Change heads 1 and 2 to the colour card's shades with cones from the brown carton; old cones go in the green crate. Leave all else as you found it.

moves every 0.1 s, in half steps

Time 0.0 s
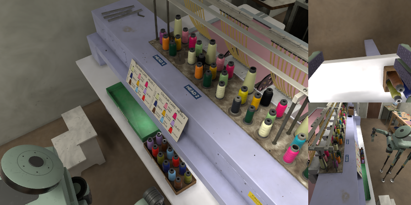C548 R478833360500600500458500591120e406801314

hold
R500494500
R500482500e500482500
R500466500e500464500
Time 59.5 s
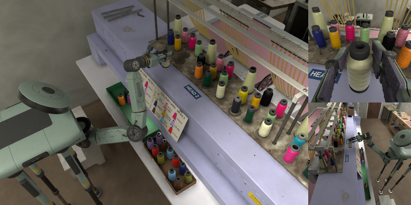C548 R494733553570525567569500428044e454791460

R386522492498474502500
R389530495498474502500
R391542499498472500500
R398554503500470500500
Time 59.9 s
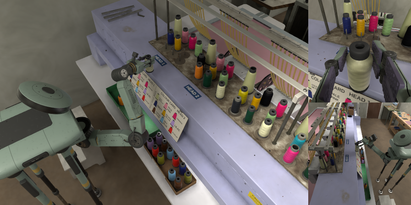C548 R470741552556525579582499443044e456798455

R404566508500470502500
R409576513498470502500e513570503
R420582517498472502500e512578510
R429592521498472500500
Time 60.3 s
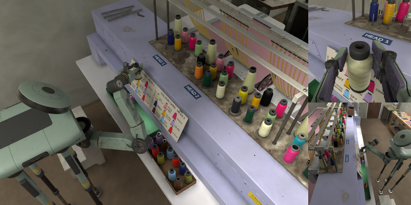C548 R452758555538525589592500461044e458812455

R436600526498472500500
R442600527498472502500
R445602528498474502500
R449602527500474500500
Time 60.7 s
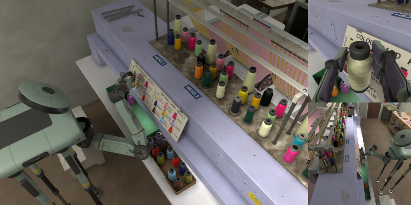C548 R439780560520526595598500479044e458833457

R449604529500474500500
R454606532498474500500e468614521
R456604534498474500500e460612521
R458602534498474500500
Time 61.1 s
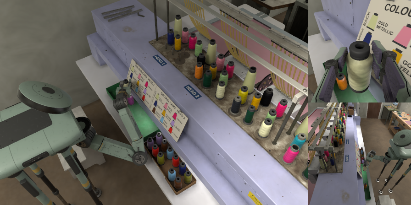C548 R429803568501526597600500499044e450858460

R462606535500474500500
R465606538500474500500
R470604539498476500500
R472608539498476500500
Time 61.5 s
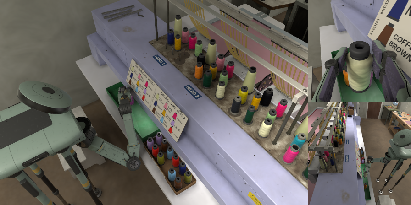C548 R422826576483525595598500518044e435881463

R475604536498478500500
R482598529498484498500
R489590517498490498500
R495582507
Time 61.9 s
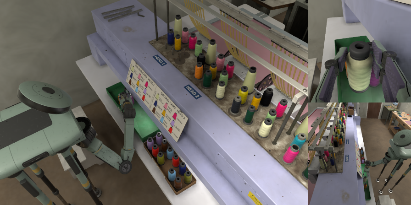C548 R418847581473525593596500528044e418895465

R498574502
R500566500
R500558498
R500546498
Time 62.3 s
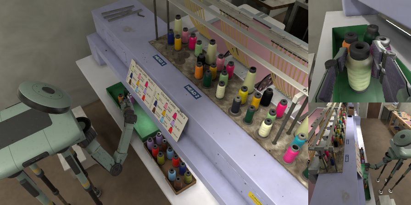C548 R418861581473525593596500528044e400904467

R500530500498500500511
R500516500
R500506500
hold
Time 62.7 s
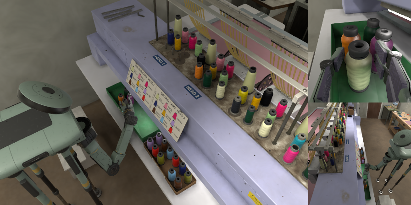C548 R418864581473526593596500528055e394906468

hold
hold
R503482493
R505462485
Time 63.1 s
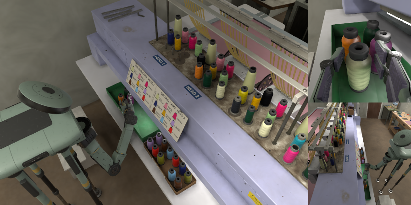C548 R418861580473526592596500528055e397905468

R507440476
R511424473
R516406472502502500500
R521392473502506500500
